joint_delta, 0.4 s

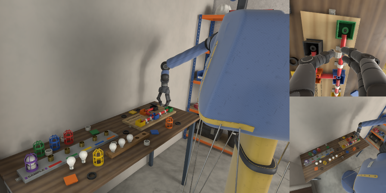R joints 83 92 -114 103 -61 -6 -56, 436 -742 99, -3 2 -100, -91 41 3, 22, tips 0 -23 176, 15 19 177, -15 24 179. Torso joints 911. Base. Camera 239 964 744, 21 -92 -32, -97 -23 5

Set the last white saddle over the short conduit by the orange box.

R525403484434494531526485t500508497i500497499m500489496 B500500500
